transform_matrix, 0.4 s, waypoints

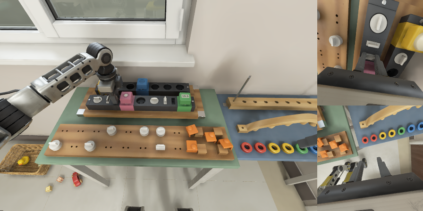R 266 -393 206, 18 0 -98, 0 -100 0, 40. L 506 199 94, 0 0 -100, 100 0 0, 25. Base. Head 2 52. Camera 113 2 541, 62 2 -78, 3 -100 0
right matrix: 0.985 0.000 0.175 0.266 0.000 -1.000 -0.004 -0.393 0.175 0.004 -0.984 0.206; gripper: 0.040
left matrix: 0.001 1.000 0.001 0.506 1.000 -0.001 0.001 0.199 0.001 0.001 -1.000 0.094; gripper: 0.025
base: 0.000 0.000 0.000
head: 0.027 0.900

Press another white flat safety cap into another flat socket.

right matrix: 0.985 0.000 0.174 0.268 0.001 -1.000 -0.004 -0.392 0.174 0.004 -0.985 0.207
left matrix: 0.002 1.000 0.001 0.506 1.000 -0.002 0.000 0.199 0.000 0.001 -1.000 0.097; gripper: 0.000
